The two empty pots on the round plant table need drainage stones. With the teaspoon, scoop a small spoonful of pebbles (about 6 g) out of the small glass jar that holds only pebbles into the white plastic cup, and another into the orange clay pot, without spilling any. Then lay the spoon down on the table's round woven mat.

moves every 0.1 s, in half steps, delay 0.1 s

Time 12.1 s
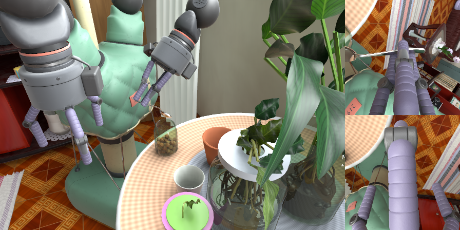C534 R457565326500600500457500410102e411448375 L481568366439568459478435427014e503468454

L514520511473500538500
L516524513473500538500
L516528511475500536500
L512532510478500531500
L507534505486500520500
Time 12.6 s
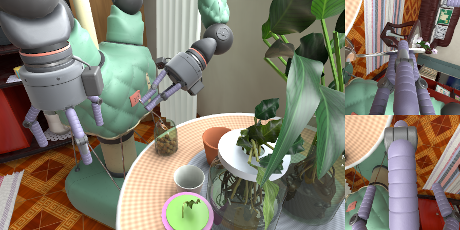C534 R457565326500600500457500410102e411448375 L484572368426544450494421439014e513479453

L501534504492500513500
L501532506492500509500
L507528507492498511500
L508524510
L509518508500500502500
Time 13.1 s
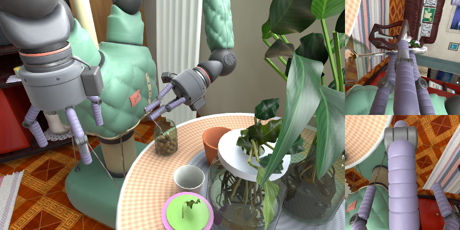C534 R457565326500600500457500410102e411448375 L486580369421530446505416447014e520492451

L501514504508500491500
L498508502514500480500
L492504499519500473500
L491500496520500469500
L487498496522500467500
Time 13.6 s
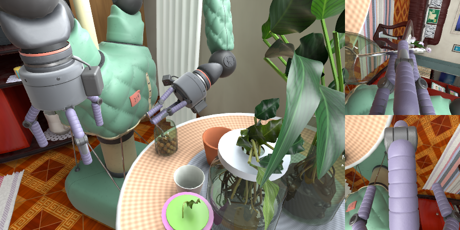C534 R457565326500600500457500410102e411448375 L486583369425541448497419441014e517487451

L483496493524500466500
L478492488525500464500
L474488485525500464500
L475484483523500465500
L476482486518500471500
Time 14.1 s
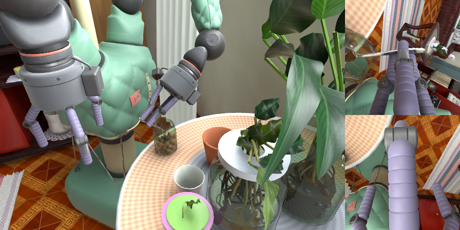C534 R457565326500600500457500410102e411448375 L482582366438566458479434428014e506475448

L482478487512500480500
L485480493506500489500
L491482496503500494500
L494486499
hold
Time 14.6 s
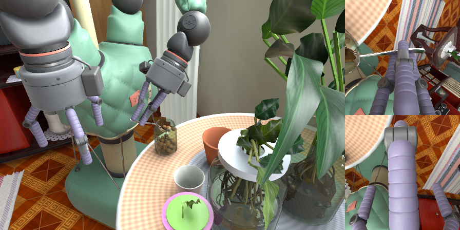C534 R457565326500600500457500410102e411448375 L479579364446576463472442423014e500471448

hold
hold
hold
hold
hold
